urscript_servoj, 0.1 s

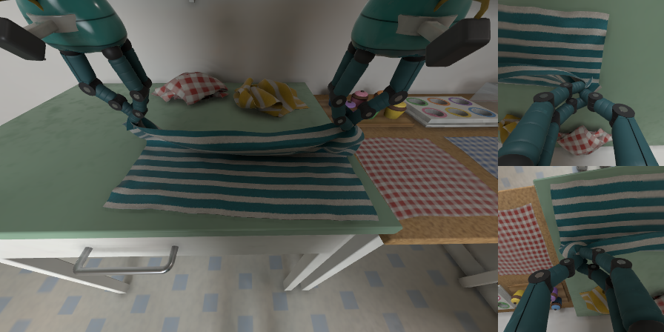R joints 107 58 -109 117 87 -58 -7, 417 -154 918, 14 -1 -99, 6 100 0, 0, tips 0 -6 144, 12 6 146, -12 -1 144. L joints 98 63 -98 114 85 -64 -22, 441 185 917, 15 0 -99, 6 100 1, 0, tips 0 6 144, 12 -2 146, -12 5 144. Torso joints 488. Base. Head 0 46. Camera 189 0 1047, 70 0 -72, 0 -100 0
servoj([1.8733, 1.0063, -1.8969, 2.0431, 1.5251, -1.0145, -0.1146]) # right
rq_move(255) # right
set_thumb([0.000, -0.006, 0.144]) # right
set_index([0.012, 0.006, 0.146]) # right
set_middle([-0.012, -0.001, 0.144]) # right
servoj([1.7038, 1.0981, -1.7145, 1.9831, 1.4856, -1.1215, -0.3760]) # left
rq_move(255) # left
set_thumb([0.000, 0.006, 0.144]) # left
set_index([0.012, -0.002, 0.146]) # left
set_middle([-0.012, 0.005, 0.144]) # left
set_torso([0.488])
set_base([0.000, 0.000, 0.0000])
set_head([-0.0014, 0.8006])

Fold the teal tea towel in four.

servoj([1.8578, 1.0060, -1.9075, 2.0980, 1.4710, -1.0062, -0.0463]) # right
set_thumb([0.000, 0.013, 0.133]) # right
set_index([0.012, -0.010, 0.138]) # right
set_middle([-0.012, -0.012, 0.138]) # right
servoj([1.6839, 1.1108, -1.7243, 2.0417, 1.4408, -1.1127, -0.3220]) # left
set_thumb([0.000, -0.011, 0.134]) # left
set_index([0.012, 0.013, 0.138]) # left
set_middle([-0.012, 0.016, 0.137]) # left
set_base([0.000, 0.000, 0.0001])
